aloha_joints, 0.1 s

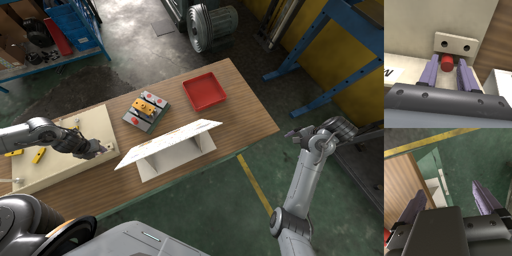R joints 25 12 -1 87 28 -115 17, 542 -360 126, 0 0 -100, -74 -67 0, 94. L joints 64 106 -108 124 -49 -16 -32, 181 496 61, 0 0 -100, 73 -69 0, 38. Torso joints 570. Base. Camera 212 20 777, 34 13 -93, 37 -93 0
[1.118, 1.844, -1.886, 2.163, -0.854, -0.284, -0.566, 0.40, 0.430, 0.215, -0.013, 1.524, 0.495, -2.005, 0.299, 1.00, 0.570, 0.000, 0.000, 0.000]

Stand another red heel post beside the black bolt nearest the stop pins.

[1.108, 1.827, -1.904, 2.147, -0.822, -0.291, -0.573, 0.40, 0.430, 0.215, -0.012, 1.524, 0.495, -2.006, 0.299, 1.00, 0.570, 0.000, 0.000, 0.000]
